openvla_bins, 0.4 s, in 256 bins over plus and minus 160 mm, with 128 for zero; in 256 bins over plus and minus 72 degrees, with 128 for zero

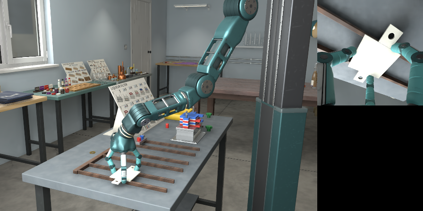R -130 251 1122, -1 97 22, 93 9 -37, 83, tips 0 -40 152, 47 27 152, -47 27 152. Base. Camera 1316, 1 -98 -22

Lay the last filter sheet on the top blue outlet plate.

137 100 137 128 152 133 117 128 128 128 128 128 128 128 128 128 128 128 128
